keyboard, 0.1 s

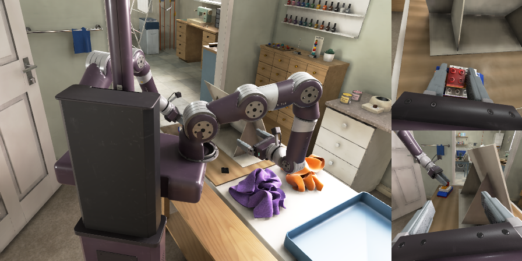R 249 573 984, -53 7 85, 82 -20 53, 94. L -11 668 1272, 73 65 20, 26 0 -96, 40. Base. Camera 1549, 3 49 87, 100 -5 0

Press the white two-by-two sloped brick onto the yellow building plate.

L> a1 r3
